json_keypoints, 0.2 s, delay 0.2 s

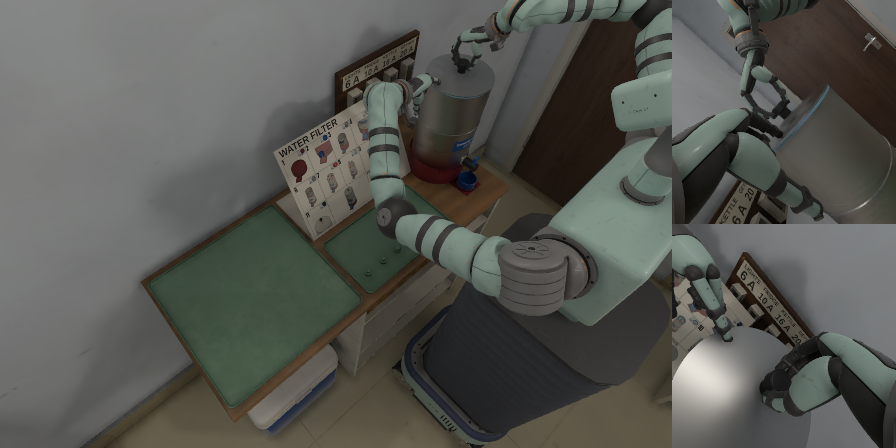R 523 -216 1189, 0 0 -100, 100 6 0, 24, tips 13 22 104, 18 58 105, 3 59 105. L 533 -100 1137, 3 -58 -82, -3 82 -58, 58, tips 12 11 103, 13 -84 105, 6 -36 62. Base. Camera 31 680 1870, 41 -37 -83, -67 -75 0
{"right": {"points": [523.8, -216.1, 1308.7, 501.2, -217.7, 1188.8, 545.2, -215.0, 1188.6], "thumb": [13.5, 21.8, 104.4], "index": [17.6, 58.4, 104.8], "middle": [3.3, 58.6, 104.7]}, "left": {"points": [529.8, -30.8, 1235.4, 531.8, -68.1, 1114.9, 534.5, -131.8, 1160.0], "thumb": [12.3, 10.6, 103.2], "index": [12.8, -84.0, 105.1], "middle": [5.5, -36.2, 61.8]}, "base": [0.0, 0.0, 0.000]}

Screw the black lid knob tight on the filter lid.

{"right": {"points": [525.7, -217.4, 1308.1, 513.2, -208.2, 1188.2, 536.9, -225.9, 1188.0], "thumb": [15.5, 36.8, 100.4], "index": [16.8, 49.4, 103.0], "middle": [3.3, 53.6, 103.7]}, "left": {"points": [530.8, -32.1, 1232.5, 533.0, -74.2, 1115.8, 535.2, -126.0, 1151.6], "thumb": [12.0, 11.0, 103.1], "index": [13.7, -73.5, 107.1], "middle": [5.6, -36.3, 61.4]}, "base": [0.0, -0.2, 0.000]}
